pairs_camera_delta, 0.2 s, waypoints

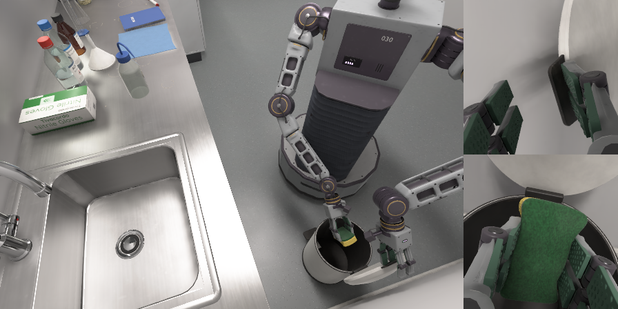R 492 350 1097, 30 95 2, -95 30 -5, 47. L 532 355 806, 26 93 27, -22 -22 95, 55. Camera 1529, -6 -57 -82

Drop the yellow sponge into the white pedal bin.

R: position x=+3 y=+0 z=+0 rotation rx=+0.5 ry=-0.2 rz=+0.1 grip=-3 | L: position x=+0 y=+0 z=+0 rotation rx=+0.0 ry=+0.1 rz=+0.0
